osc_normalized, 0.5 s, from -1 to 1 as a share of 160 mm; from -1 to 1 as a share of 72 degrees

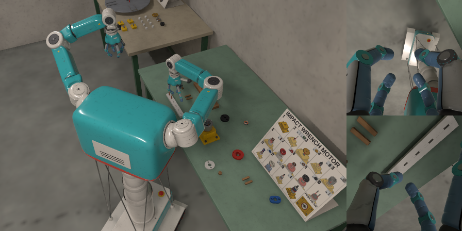R 479 -20 101, 0 -1 -100, -76 65 0, 10, tips 0 -12 123, 93 0 111, 0 12 123, -96 0 109. L 402 299 331, 0 -1 -100, 82 -57 1, 43, tips 0 28 123, 28 0 123, 0 -28 123, -29 0 123. Base. Camera -716 -613 1329, 61 31 -73, 44 -90 -2

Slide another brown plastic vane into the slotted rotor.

[0.099, 0.188, -0.220, 0.005, 0.001, -0.007, 0.83, 0.000, 0.000, 0.000, 0.000, 0.000, 0.000, 0.000, 0.000, 0.000, 0.000, 0.000, 0.000, 0.000, 0.000, 0.000, 0.000, 0.000, 0.000, 0.31, 0.000, 0.000, 0.000, 0.000, 0.000, 0.000, 0.000, 0.000, 0.000, 0.000, 0.000, 0.000, 0.000, 0.000, 0.000]
